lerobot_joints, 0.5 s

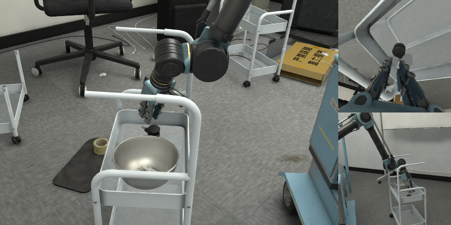R joints -96 62 157 -23 80 51, 267 766 414, 35 22 -91, -71 70 -10, 21. Camera -665 706 1015, 84 0 -54, 2 -100 4
{"j1.pos": -96.0, "j2.pos": 62.2, "j3.pos": 156.8, "j4.pos": -23.0, "j5.pos": 79.6, "j6.pos": 51.5, "grip.pos": 18}

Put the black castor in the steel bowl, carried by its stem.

{"j1.pos": -95.1, "j2.pos": 64.8, "j3.pos": 155.8, "j4.pos": -23.1, "j5.pos": 79.3, "j6.pos": 50.6, "grip.pos": 18}
